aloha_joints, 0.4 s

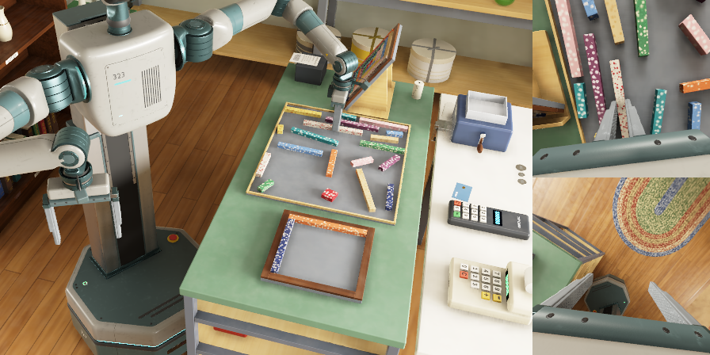R joints 102 65 -86 119 -78 101 -97, 491 -360 271, -1 0 -100, -47 -88 0, 128. L joints 86 107 -108 104 -95 68 34, 289 701 25, 0 0 -100, 59 -81 0, 19. Torso joints 720. Base. Camera 1532 -737 1341, -57 51 -64, 64 77 4
[1.501, 1.862, -1.888, 1.822, -1.650, 1.191, 0.596, 0.14, 1.781, 1.132, -1.497, 2.075, -1.360, 1.761, -1.690, 1.00, 0.720, 0.000, 0.000, 0.000]

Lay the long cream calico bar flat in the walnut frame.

[1.505, 1.875, -1.826, 1.840, -1.638, 1.258, 0.598, 0.00, 1.781, 1.132, -1.497, 2.075, -1.360, 1.761, -1.690, 1.00, 0.720, 0.000, 0.000, 0.000]
